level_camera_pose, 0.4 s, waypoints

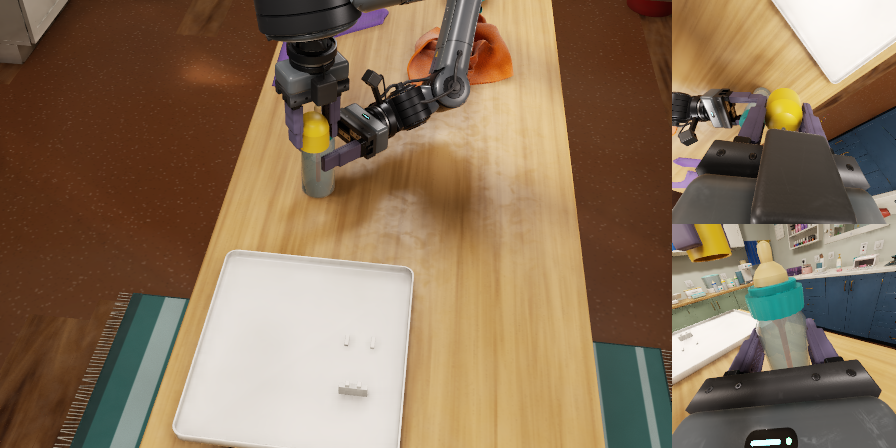R -29 862 1056, -79 0 -61, -61 0 79, 56. L -31 739 953, 0 100 0, -88 -1 -48, 47. Camera 947, 0 70 71, 100 0 0
R493716514421500439439500579056 L492685488500600500412499452047

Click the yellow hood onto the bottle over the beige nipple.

R493716514421500439439500579052 L492682511500600500418500443043
